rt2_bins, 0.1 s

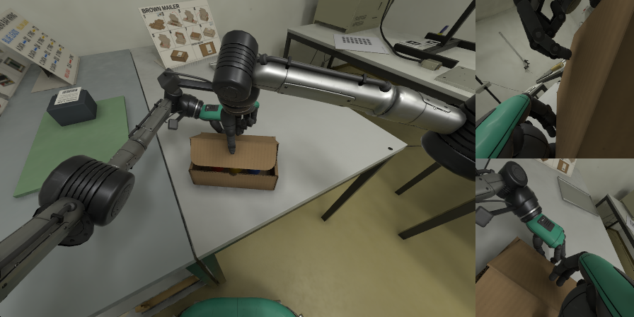R 523 10 873, -9 0 -100, 99 -7 -9, 55, tips 15 7 124, 24 77 126, 6 77 125, -10 40 66, -21 39 59. L 642 7 770, -5 -50 -87, 6 86 -50, 10, tips 15 -34 124, 23 -59 125, 6 -59 125, -10 -40 66, -21 -39 60. Base. Head 0 34. Camera 201 0 1173, 65 0 -76, 0 -100 0

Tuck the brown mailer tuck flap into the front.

0 128 127 126 127 118 128 160 128 128 128 128 128 127 128 128 128 128 128 127 128 128 127 128 128 128 128 128 128 229 128 128 128 128 128 128 128 128 128 128 128 128 128 128 128 128 128 128 128 128
